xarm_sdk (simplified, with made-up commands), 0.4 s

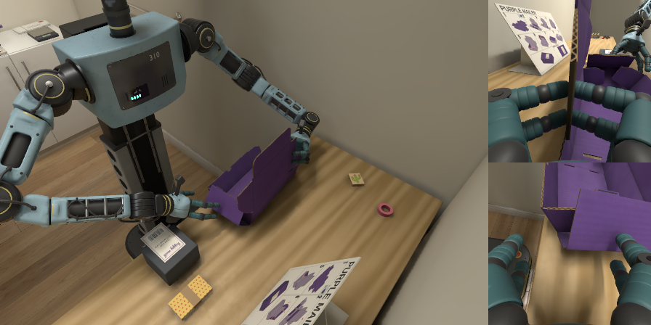R 347 -39 70, 12 78 -62, 96 6 26, 104, tips 19 -60 131, 19 60 131, -19 60 131, -19 -61 131. L 464 265 128, 31 -95 -3, -95 -31 -1, 0, tips 19 7 106, 19 -6 107, -19 -7 108, -19 6 107. Base. Camera 864 -390 865, -49 52 -70, 73 68 0
right.set_servo_cartesian([346.7, -39.0, 69.9, 157.2, -48.0, 111.0])
right.set_gripper_position(792)
right.move_thumb(18.6, -60.0, 131.0)
right.move_index(18.6, 60.3, 131.1)
right.move_middle(-18.6, 60.1, 130.8)
right.move_ring(-18.6, -60.6, 131.0)
left.set_servo_cartesian([463.5, 265.2, 128.0, -156.6, -88.1, -95.4])
left.set_gripper_position(0)
left.move_thumb(18.6, 7.2, 106.4)
left.move_index(18.6, -5.6, 106.9)
left.move_middle(-18.6, -7.3, 108.0)
left.move_ring(-18.6, 5.6, 107.4)
base.move(0.0, 0.0, 0.0)

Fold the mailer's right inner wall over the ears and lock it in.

right.set_servo_cartesian([343.6, -6.9, 65.9, 162.3, -51.1, 106.1])
right.set_gripper_position(791)
right.move_middle(-18.6, 59.6, 130.9)
right.move_ring(-18.6, -60.5, 131.1)
left.set_servo_cartesian([462.8, 265.8, 125.4, -165.8, -88.1, -86.2])
left.move_thumb(18.6, -0.7, 99.4)
left.move_index(18.6, 4.4, 99.8)
left.move_middle(-18.6, 3.6, 100.0)
left.move_ring(-18.6, -8.4, 91.4)
